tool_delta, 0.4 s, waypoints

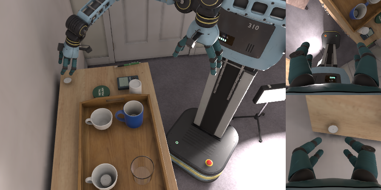R -349 770 770, -40 90 -15, 35 0 -94, 55, tips 19 -36 131, 19 36 131, -19 36 131, -19 -36 131. L 170 507 545, 0 100 0, -81 0 59, 112, tips 19 66 131, 19 -66 131, -19 -66 131, -19 66 131. Camera 873, 0 78 62, 100 0 0

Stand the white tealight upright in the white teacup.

R509499580502497503501t500500500i500500500m500500500r500500500 L500500500
